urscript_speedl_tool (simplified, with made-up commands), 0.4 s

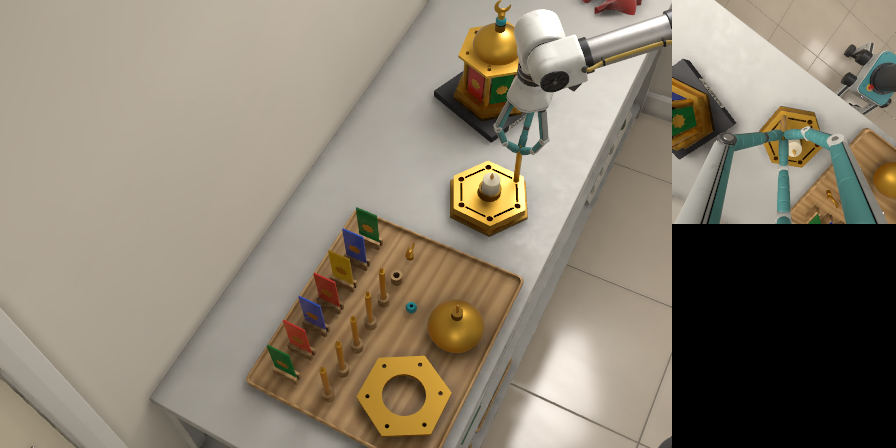R 265 1284 1017, -1 100 0, -41 -1 -91, 1, tips 0 -8 199, 6 3 198, -6 3 199. Base. Camera 2274, -7 83 55, 100 8 0

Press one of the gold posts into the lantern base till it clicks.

speedl(in_tool([0.001, -0.001, 0.009, 0.01, 0.00, 0.00]), a=5)
rq_move(253)
set_thumb([0.000, 0.000, 0.000])
set_index([-0.003, 0.004, -0.001])
set_middle([0.003, 0.002, -0.002])
set_base([0.000, 0.000, 0.000])
